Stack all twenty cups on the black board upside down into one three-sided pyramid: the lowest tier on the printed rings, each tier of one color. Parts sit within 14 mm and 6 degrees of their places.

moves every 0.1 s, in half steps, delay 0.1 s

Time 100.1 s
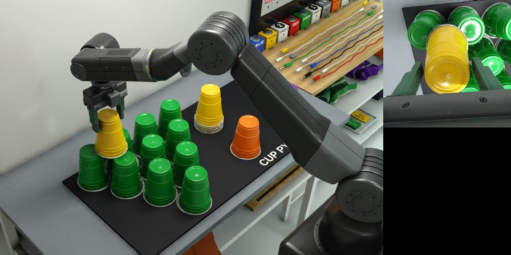C541 R445734523500600500572500570086e513638473

hold
R502494500
R502476500
R504452501
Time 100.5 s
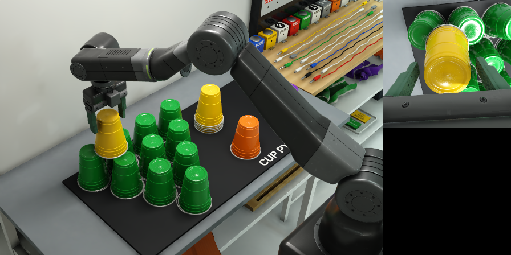C541 R445733523500600500572500570086e514637473

R514432509
R527426520500500500497
R551448541
R574478558
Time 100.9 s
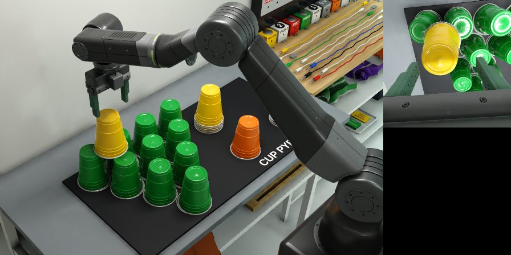C541 R450719528500600500572500570086e520631474

R586504568
R587520570500500500497
R584528568
R584530568
